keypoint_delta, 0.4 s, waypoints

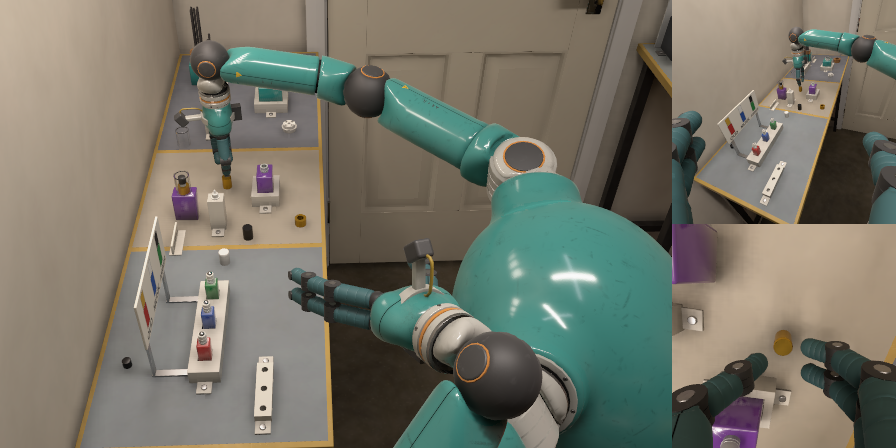R -229 875 1194, 2 100 0, -24 0 97, 27, tips 0 -22 146, 12 22 147, -12 21 146. L 28 563 559, -45 33 83, 89 17 42, 126, tips 0 75 145, 12 -74 147, -12 -74 147. Base. Camera 937, 0 66 75, 100 0 0

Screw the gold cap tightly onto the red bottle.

R500532497499501496496500505t500500500i500500500m500500500 L500500500
